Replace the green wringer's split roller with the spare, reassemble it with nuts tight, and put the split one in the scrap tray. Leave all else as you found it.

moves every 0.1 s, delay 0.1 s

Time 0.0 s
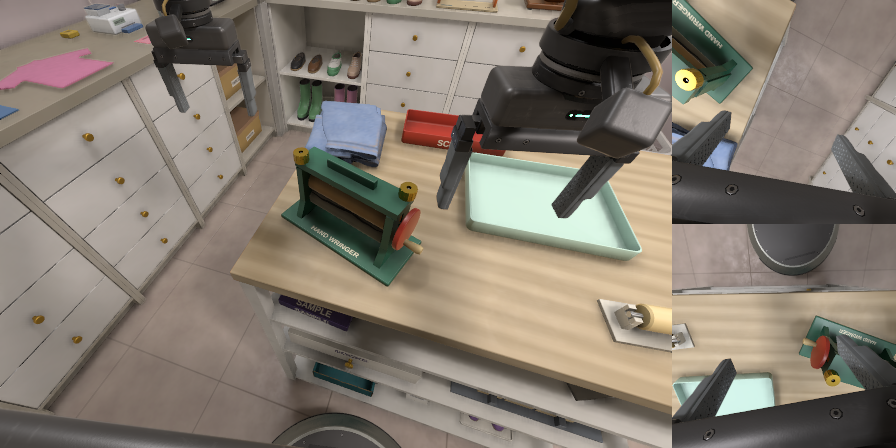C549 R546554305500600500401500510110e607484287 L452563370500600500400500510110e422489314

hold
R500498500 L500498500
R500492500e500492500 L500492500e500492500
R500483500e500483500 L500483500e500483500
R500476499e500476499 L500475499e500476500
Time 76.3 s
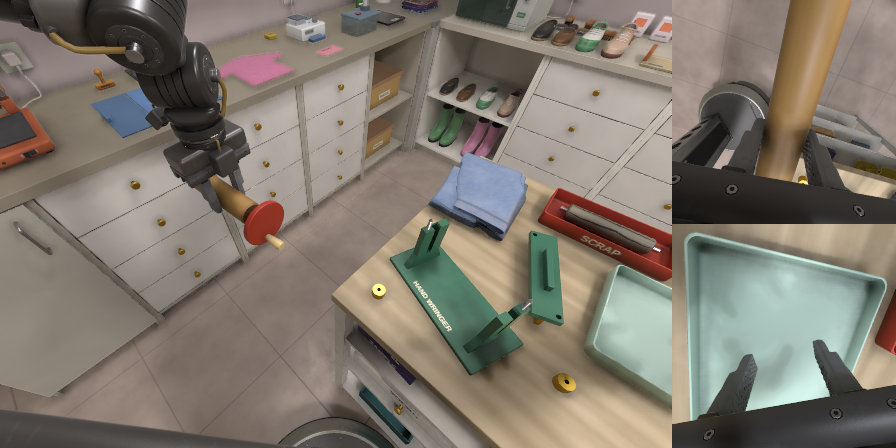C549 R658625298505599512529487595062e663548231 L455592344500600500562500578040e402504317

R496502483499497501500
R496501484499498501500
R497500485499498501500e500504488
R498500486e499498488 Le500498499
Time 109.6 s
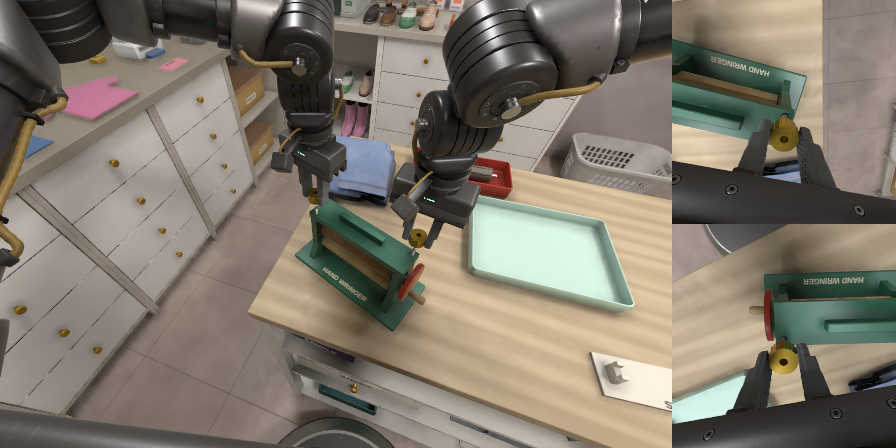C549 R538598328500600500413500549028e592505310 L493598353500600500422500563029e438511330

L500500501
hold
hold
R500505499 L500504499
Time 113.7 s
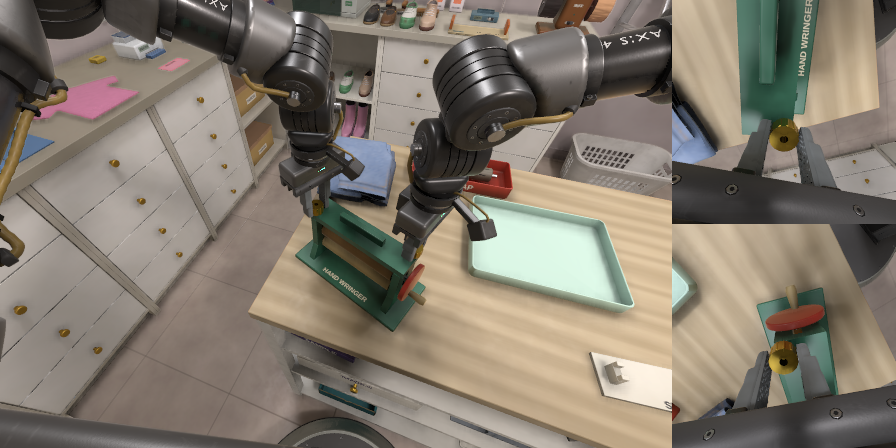C549 R537606328500600500431500428029e594516315 L493606353500600500422500438029e444505327

hold
R500499499500500500500
hold
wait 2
R501500499500477500510 L500500499500477500510
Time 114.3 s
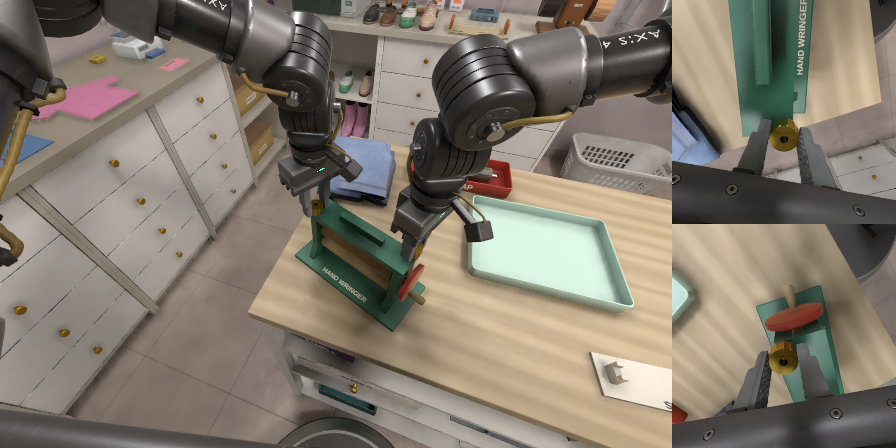C549 R537606328500600500429500430029e594516315 L493606353500600500420500440029e444505326

R502500499500454500507 L500501499500454500507
R501500499500442500500e498494498 L500501499500442500500
R500500500500440500500 L500500500500440500500
R500500500500440499500 L500499500500440500500
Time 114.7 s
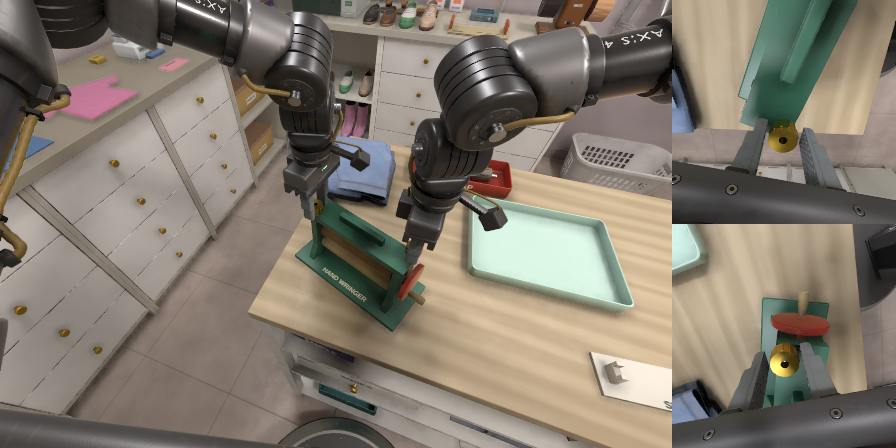C549 R538606327499600500471500404036e594515315 L493607353500600500459500409036e442508328

R500500500500440500500e496493498 L500500500500440500500
R500500500500441500500 L500500500500441500500
R500500500500441500500 L500500500500441500500
R500500499500441500500 L501500500500441500500e497509503
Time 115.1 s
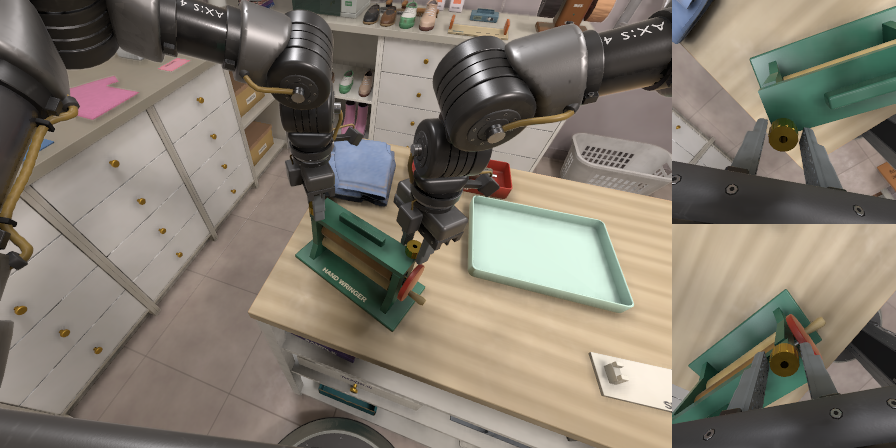C549 R538607328500600500552500415036e593512314 L493607353500600500541500409036e440513331

R500499500500441500500e496492497 L500500500500441500500
R500500500500440500500 L500500500500440500500
R500499500500441500500 L500499500500441500500e499502501
R500500500500441500500 L500500500500441500500
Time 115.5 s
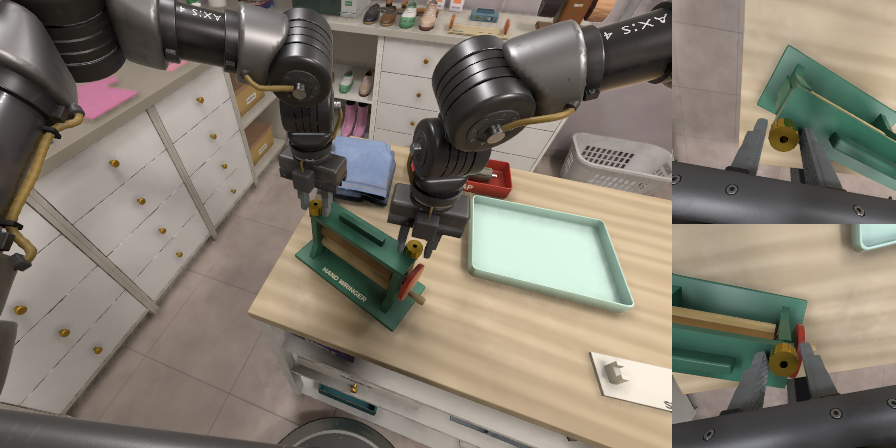C549 R538606328500600500598500481036e591510313 L493606353500600500595500469036e438517332

R500500500500441500500e497493497 L500500500500441500500e501499500
R500500500500441500500 L500500499500440500500e501500500
R500500500500441500500 L500500499500441500500e501499500
R500500499500440500500 L500500499500441500500e501499500
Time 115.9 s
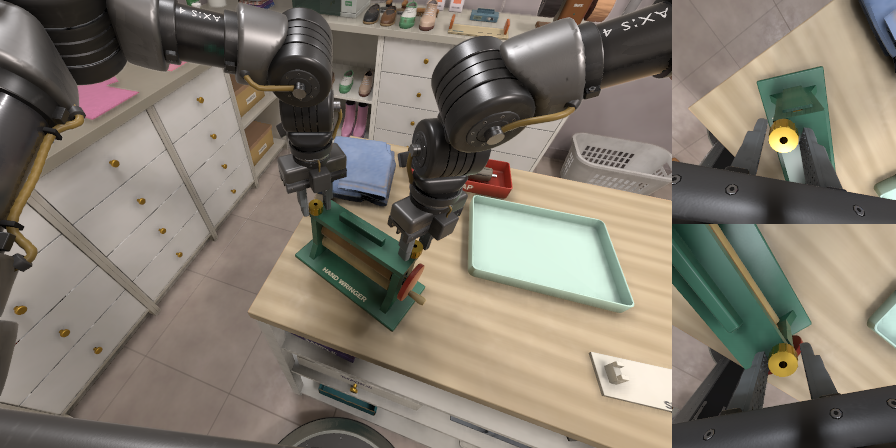C549 R538607328501600500580500560036e589507312 L493606353500600500587500550036e438517332

R500500500500441501500 L500500500500441500500
R500499500500441501500 L500500500500441500500e501498499
R500499500500440500500 L500500500500440500500
R500500499500440500500e494492497 L500499500500440500500e500500500
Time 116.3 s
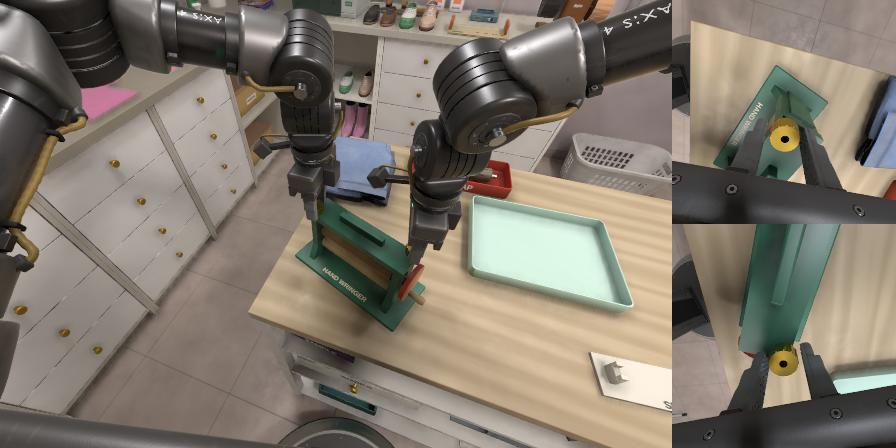C549 R538607328500600500510500600036e589505311 L493607353500600500522500597036e438517333

R500500500500441500500 L500500500500440500500e500500500
R500500500500440500500 L499500500500440500500e500500500
R500500500500449500491 L500500500500449500491e501496498
R500500500500487500500 L500500500500487500500
